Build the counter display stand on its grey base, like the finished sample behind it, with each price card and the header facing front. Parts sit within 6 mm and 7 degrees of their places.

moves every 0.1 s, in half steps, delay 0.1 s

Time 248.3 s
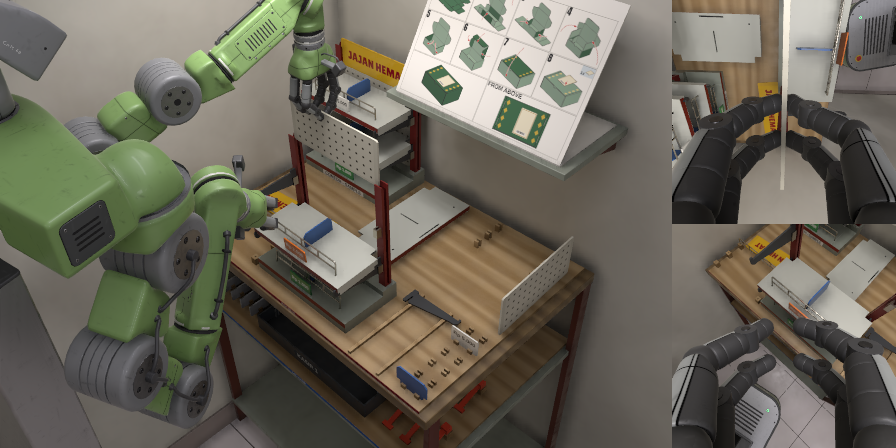C540 R452718515508573568600496493016t518484646i518516646m482516647r482484646e426730425 L482699575501600501426502433000t519507646i518493646m482493646r482507645e419662536

hold
hold
hold
hold
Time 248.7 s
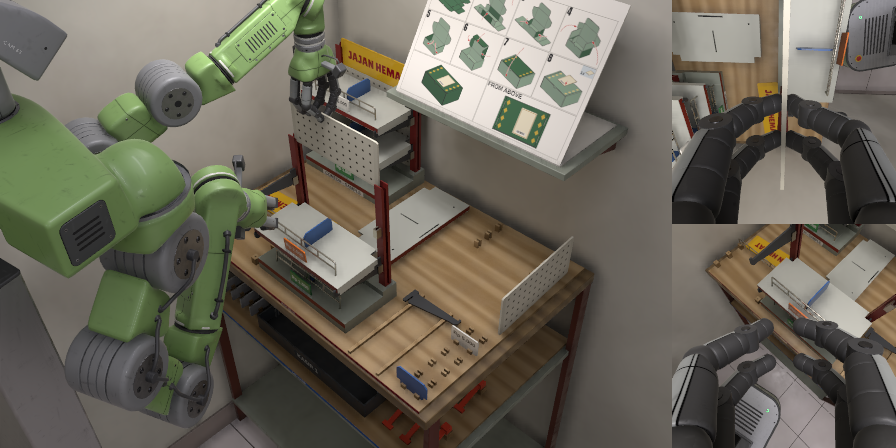C540 R452718515508573568600496493016t518484646i518516646m482516647r482484646e426730425 L482699575501600501426502433000t519507646i518493646m482493646r482507645e419662536

L499498499
hold
hold
hold
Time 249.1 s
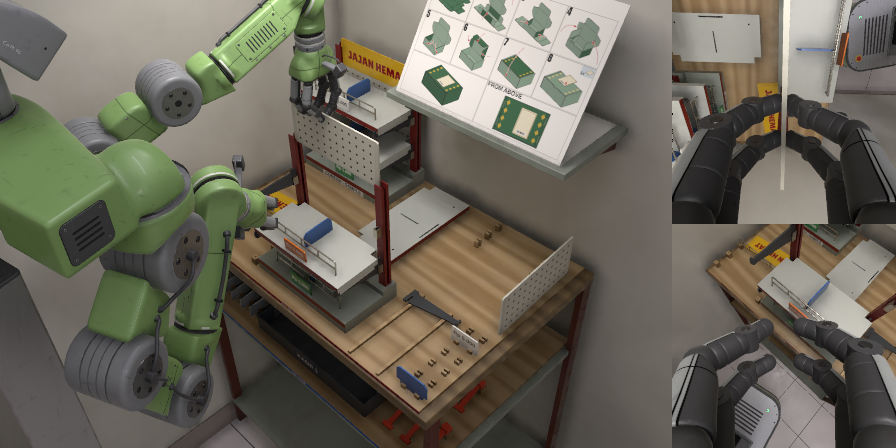C540 R452718515508573568600496493016t518484646i518516646m482516647r482484646e426730425 L482699575501600501426501433000t519507646i518493646m482493646r482507645e419662536

L496528498
L497562500500500497500
L497586500e494568500
L496590501
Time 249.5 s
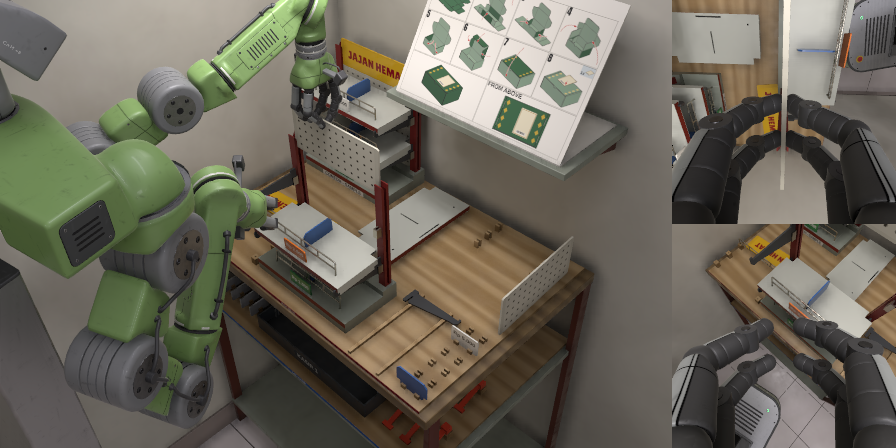C540 R452718515508573568600496493016t518484646i518516646m482516647r482484646e426730425 L482710575502600501426502433000t519507646i518493646m482493646r482507645e418671535

L497592500
L497592500
L497590500
L497592500
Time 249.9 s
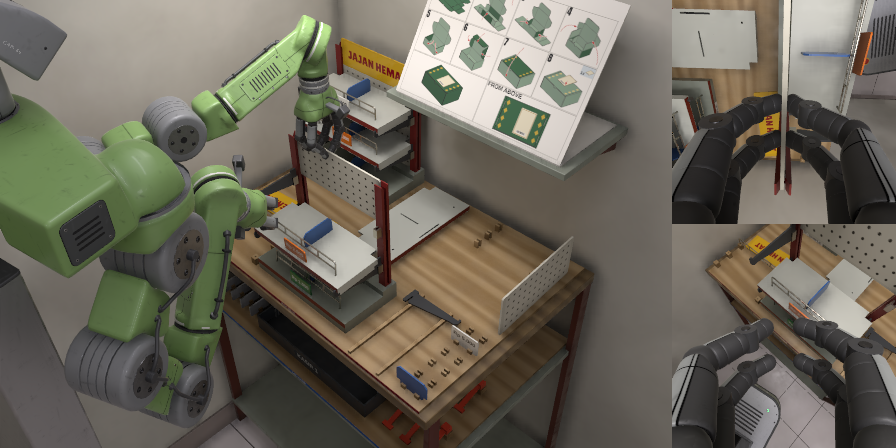C540 R452718515508573568600496493016t518484646i518516646m482516647r482484646e426730425 L482727575502600501426502433000t519507646i518493646m482493646r482507645e417686535

L497590500
L499590499
L499590499
L497588500
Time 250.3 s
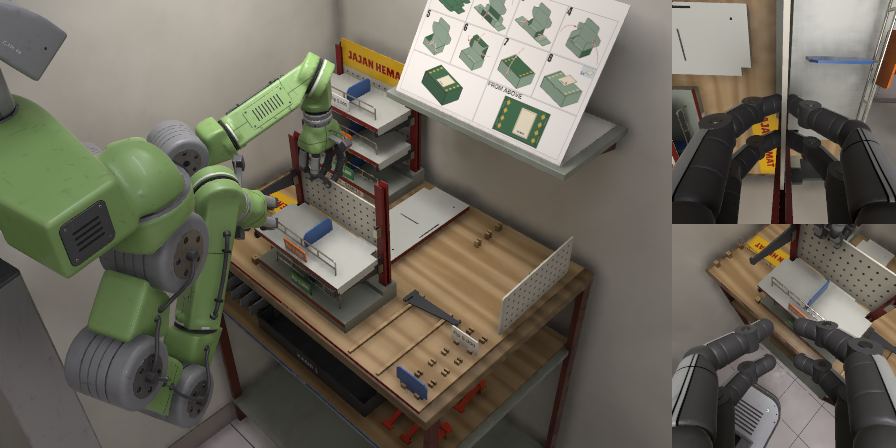C540 R452718515508573568600496493016t518484646i518516646m482516647r482484646e426730425 L483747575501600501426502433000t519507646i518493646m482493646r482507645e416696534

L497578500
L497562500
L499544499
L496530498
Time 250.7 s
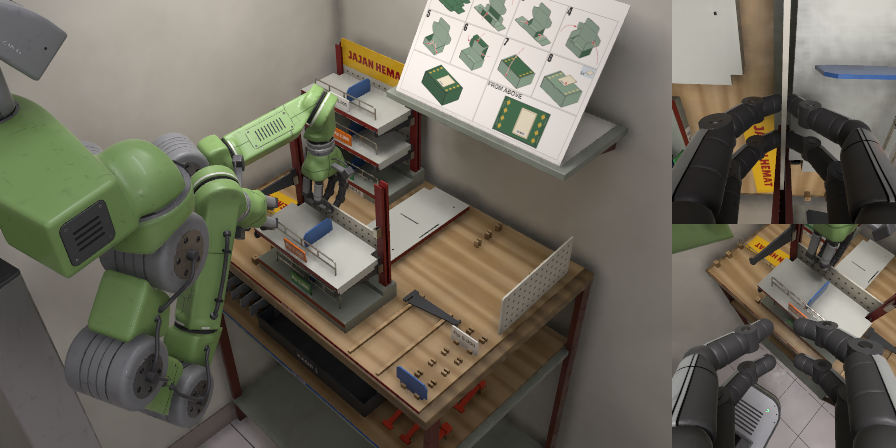C540 R452718515508573568600496493016t518484646i518516646m482516647r482484646e426730425 L483762575501600501426502433000t519507646i518493646m482493646r482507645e416700534

L496514498
L496504498
hold
Lr500468479
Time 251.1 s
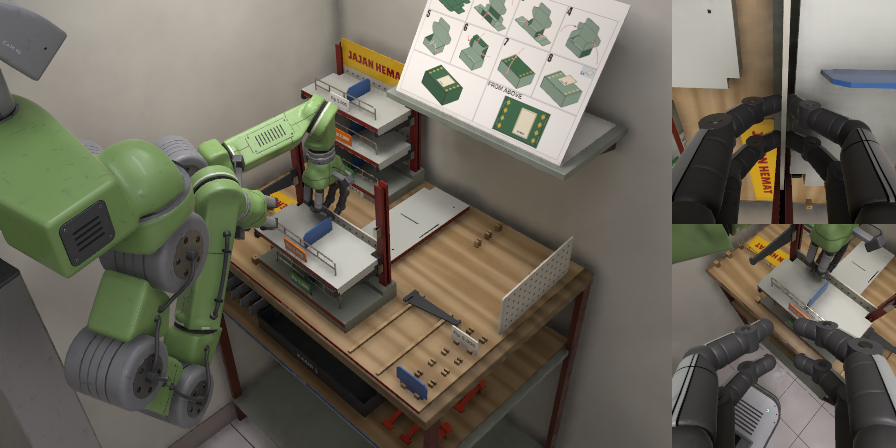C540 R452718515508573568600496493016t518484646i518516646m482516647r482484646e426730425 L483765575502600501426502433000t519506646i518493646m482493646r482506645e415701534

hold
hold
hold
R501500501498514507500 Lt500486493i500522488m500521489r500481490
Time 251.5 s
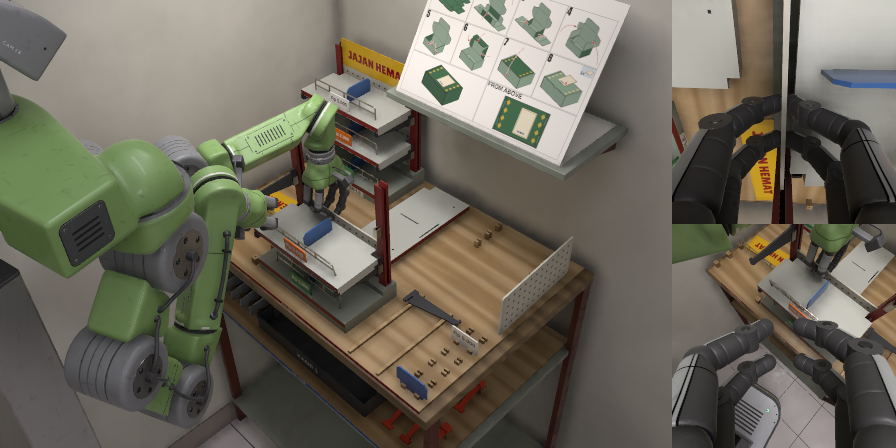C540 R452718515508573568600496493016t518484646i518516646m482516647r482484646e426730425 L483765575502600501426502433000t519506646i518493646m482493646r482507645e415701534

R508502503500532514500 Lt500499499i500502499m500502499r500498499
R520506503504546513500 Lt500501500i500499500m500499500r500501500
R531510504505556509500 Lt500502500i500499500m500499500r500501500
R538514505508558509500 Lt500502500i500499500m500499500r500501500
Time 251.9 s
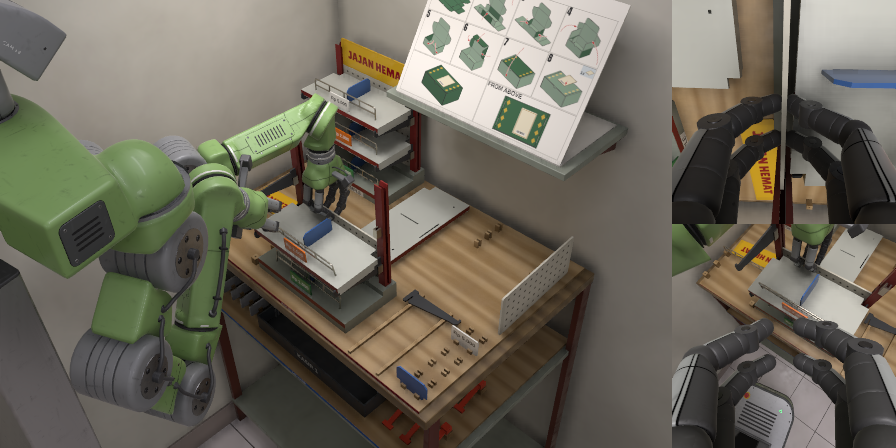C540 R456719515518573566595504470016t518484646i518516646m482516647r482484646e427731426 L483765575502600501426503433000t518507646i518491647m482491646r482508646e415701534

R542514507512558513500 Lt500503501i500498500m500498500r500502500
R542514507512556519500 Lt500509501i500493500m500494500r500507501
R542514507514556523500 Lt500511502m500494500r500509501
R541516505515554524500 Lt500512502r500510501
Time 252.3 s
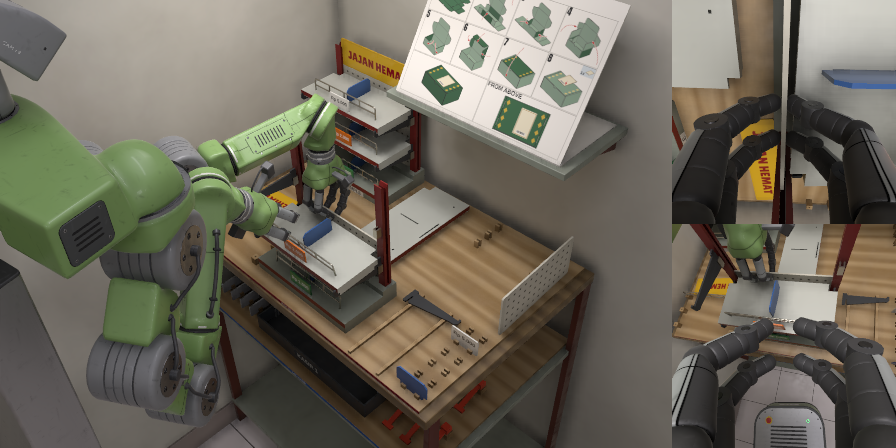C540 R466722517537571559570520432016t518484646i518516646m482516647r482484646e429734429 L483765575502600502426503433009t518511645i518486647m482486646r482511645e415701534

R540516504515554524500 Lt500510502i500498500r500510501
R540514504515552527500 Lt500508501r500509501
R541514505516552526500 L494502497t500506501r500506501
R541516505516554526500 L496502498t500501500i500502499m500501499r500502500
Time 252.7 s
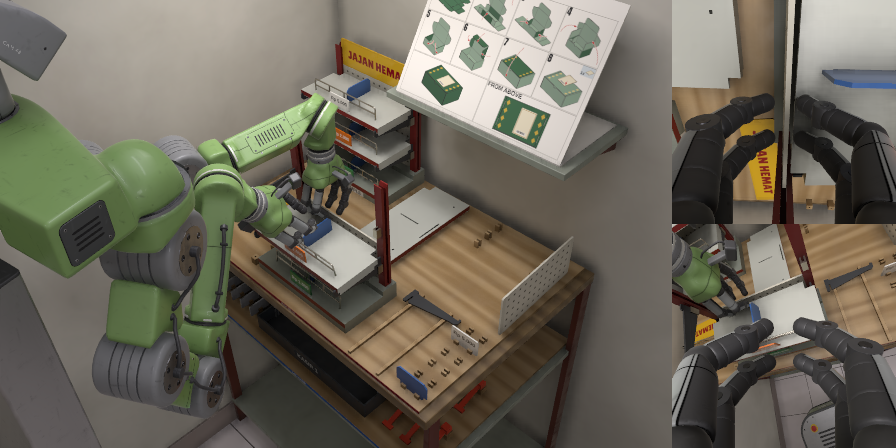C540 R474725517544573553540537416016t518484646i518516646m482516647r482484646e430736435 L483765575502600501426503433019t518519646i518484647m482484646r482519646e415701534

R541516505518554525500 Lt500492498i500511496m500511496r500490497
R541516505518552525500 Lt500483494i500523489m500522490r500477491
R542516504516552523500 Lt500475489i500532482m500531483r500467484
R542516504518554522500 Lt500482492i500524487m500523487r500476488
